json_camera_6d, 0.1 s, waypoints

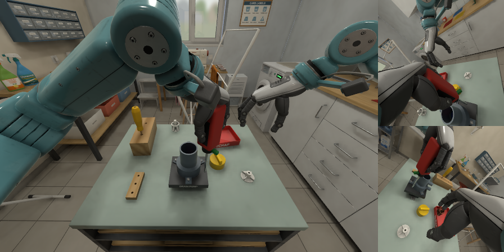R 199 -4 386, 0 82 57, -91 -24 35, 66, tips 15 7 125, 24 88 126, 7 87 125. L 49 13 310, 3 80 60, -71 44 -55, 36, tips 14 -19 124, 23 -70 126, 7 -71 125. Base. Head 0 35. Camera 1283, 0 -82 -57
{"right": {"position": [0.199, -0.004, 0.386], "rotation": [-0.425, 0.518, -0.742, -0.905, -0.240, 0.350], "gripper": 0.066, "thumb": [0.015, 0.007, 0.125], "index": [0.024, 0.088, 0.126], "middle": [0.007, 0.087, 0.125]}, "left": {"position": [0.049, 0.013, 0.310], "rotation": [0.705, 0.408, -0.580, -0.709, 0.440, -0.552], "gripper": 0.036, "thumb": [0.014, -0.019, 0.124], "index": [0.023, -0.070, 0.126], "middle": [0.007, -0.071, 0.125]}, "base": [0.000, 0.000, 0.000], "head": [-0.001, 0.612]}

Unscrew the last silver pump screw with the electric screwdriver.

{"right": {"position": [0.199, -0.004, 0.386], "rotation": [-0.428, 0.506, -0.749, -0.904, -0.245, 0.351], "gripper": 0.066, "thumb": [0.015, 0.007, 0.125], "index": [0.024, 0.088, 0.126], "middle": [0.006, 0.088, 0.125]}, "left": {"position": [0.049, -0.015, 0.352], "rotation": [0.704, 0.419, -0.574, -0.710, 0.446, -0.545], "gripper": 0.021, "thumb": [0.017, -0.045, 0.118], "index": [0.021, -0.057, 0.122], "middle": [0.006, -0.058, 0.121]}, "base": [0.000, 0.000, 0.000], "head": [-0.003, 0.616]}
